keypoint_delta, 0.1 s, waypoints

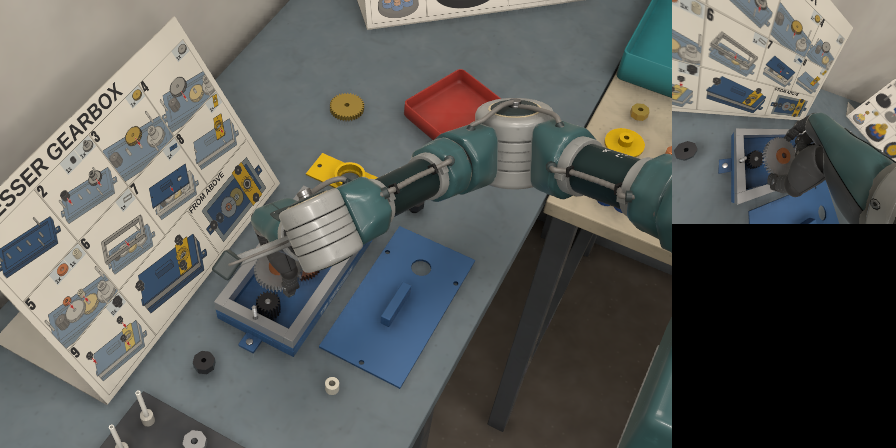R -73 938 649, 0 100 0, -43 0 90, 34, tips 15 13 124, 14 80 125, 6 45 63, -10 43 56, -22 41 51. Base. Camera 1043, 0 79 61, 100 0 0

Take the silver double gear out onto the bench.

R481498417494501514507501487t501520497i502480497m500500500r500500500l501499501 B500500500
